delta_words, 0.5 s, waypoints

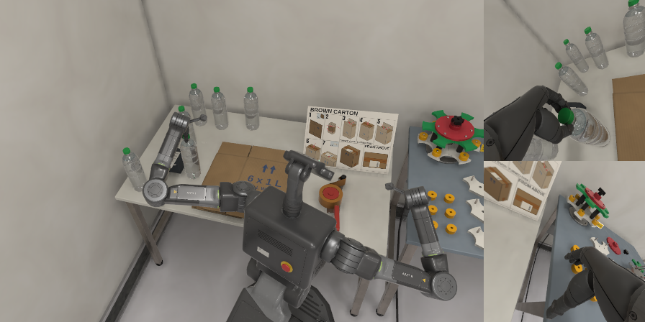R 588 1333 943, 0 100 0, 61 0 80, 96, tips 15 -12 123, 21 106 124, 4 106 125, -13 107 122, -28 104 102. L -349 1205 1301, -2 100 5, 31 5 -95, 18, tips 14 -27 124, 24 -62 126, 6 -58 125, -10 -42 57, -22 -42 52. Base. Camera 2228, -5 73 68, 100 7 0

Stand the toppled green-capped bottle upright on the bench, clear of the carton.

R right 1 down 1 away 1 tipaway 0 L right 101 up 11 away 62 cw 5 close 15t503479494i498514495m500507497r500500500l500500499 B500500500
